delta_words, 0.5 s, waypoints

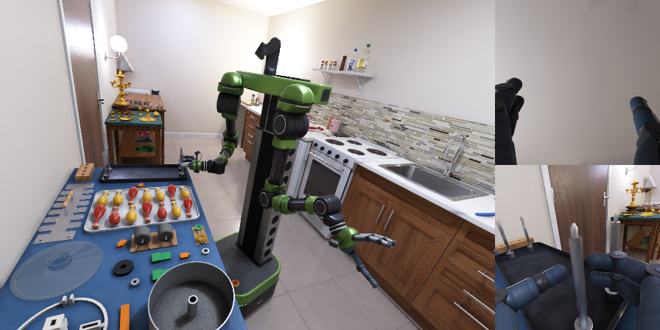R -320 541 1222, -90 3 43, 43 0 90, 21, tips 0 -20 130, 12 18 130, -12 19 131. L 465 461 491, 47 -8 -88, 4 100 -7, 126, tips 0 75 145, 12 -74 147, -12 -74 147. Base. Camera 652, 6 39 92, 99 -15 0

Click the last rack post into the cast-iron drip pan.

R right 3 near 1 tipaway 0 close 1t500500500i500500500m500500500 L right 0 tipaway 0 B500500500
